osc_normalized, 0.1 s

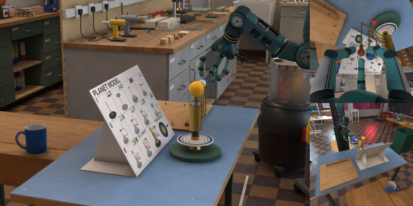R 451 -5 237, 44 28 -85, -8 96 28, 33, tips 0 -25 152, 21 12 152, -21 12 152. Base. Camera 174 1817 647, 24 -93 -27, -97 -25 0

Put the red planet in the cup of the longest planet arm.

[-0.046, -0.046, 0.081, 0.000, 0.000, 0.000, 0.17, 0.000, -0.040, -0.005, 0.025, 0.016, 0.000, -0.026, 0.017, 0.000, 0.000, 0.000, 0.000]
